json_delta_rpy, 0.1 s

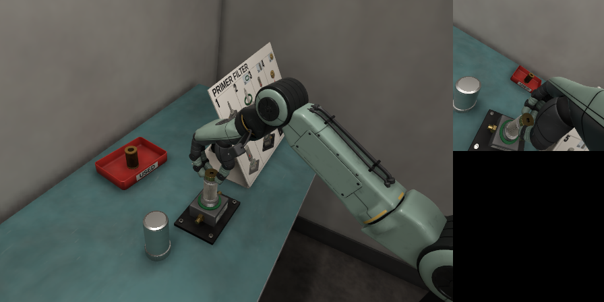R 448 -172 147, 0 1 -100, 90 -44 -1, 21, tips 19 36 148, 31 76 149, 8 76 149, -13 49 71. Camera 326 337 636, 14 -77 -63, -96 -25 9

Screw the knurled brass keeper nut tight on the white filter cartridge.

{"arm": {"position": {"x": 0.0, "y": -0.8, "z": -1.0}, "rotation": {"roll": 0.1, "pitch": 0.5, "yaw": -6.5}, "grip": 0.05}}
